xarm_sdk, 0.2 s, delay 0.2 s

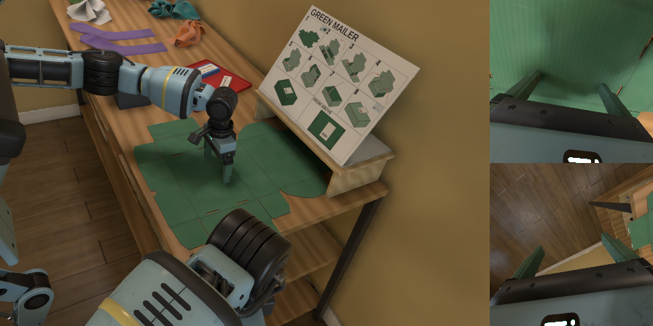R 385 -477 212, 2 5 -100, 29 96 6, 110. L 639 44 15, 0 0 -100, 2 100 0, 110. Base. Camera 226 -678 747, 44 62 -65, 86 -49 12
right.set_servo_cartesian([384.9, -477.2, 211.6, 176.7, 0.0, 163.3])
right.set_gripper_position(850)
left.set_servo_cartesian([639.3, 44.1, 14.9, 180.0, 0.0, 179.0])
left.set_gripper_position(849)
base.move(0.0, 0.0, 0.0)

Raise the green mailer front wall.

right.set_servo_cartesian([388.6, -448.4, 134.2, 173.5, -1.6, 155.4])
left.set_servo_cartesian([639.0, 44.2, 10.2, 179.3, -0.1, 179.1])
left.set_gripper_position(850)
base.move(0.0, 0.1, 0.0)
